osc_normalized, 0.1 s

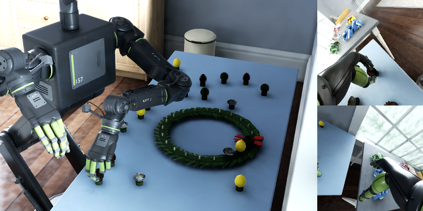R 382 -412 1075, 0 0 -100, 100 0 0, 96, tips 15 -12 123, 21 106 124, 4 106 125, -13 107 122, -28 104 102. L 332 -201 822, 0 0 -100, -25 97 0, 26, tips 16 -27 124, 24 -68 125, 6 -69 125, -10 -40 64, -21 -39 58. Base. Camera 1235 -1046 1775, -54 68 -50, 78 63 2

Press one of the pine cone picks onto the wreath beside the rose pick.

[0.000, 0.000, 0.000, 0.000, 0.000, 0.000, -1.00, 0.000, 0.000, 0.000, 0.000, 0.000, 0.000, 0.000, 0.000, 0.000, 0.000, 0.000, 0.000, 0.000, 0.000, 0.000, -0.002, 0.002, 0.044, 0.000, 0.000, 0.000, 0.78, 0.000, 0.000, 0.000, -0.001, 0.006, -0.001, -0.001, 0.006, 0.000, 0.000, 0.000, -0.008, 0.001, -0.009, -0.011, 0.000, 0.000, 0.000]
